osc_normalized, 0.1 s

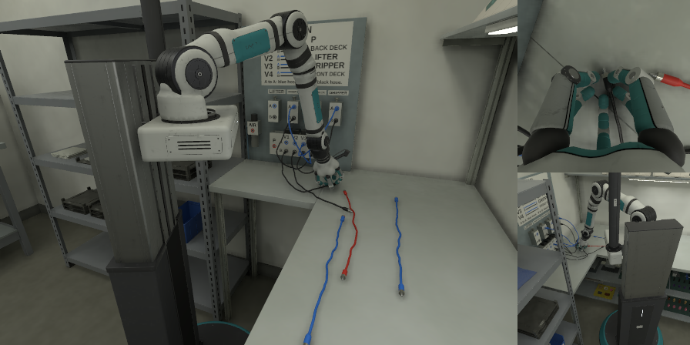R 548 423 24, 37 38 -85, -59 -61 -53, 31, tips 0 -24 147, 22 -7 147, 14 19 147, -14 19 147, -23 -7 147. Base. Camera 224 -713 530, 1 93 -37, 100 -2 -2

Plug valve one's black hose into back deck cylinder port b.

[-0.004, -0.005, -0.009, 0.000, 0.000, 0.000, 0.74, 0.000, 0.008, 0.004, 0.000, 0.000, 0.000, 0.000, 0.000, 0.000, 0.000, 0.000, 0.000, 0.000, 0.000, 0.000, 0.000, 0.000, 0.000]
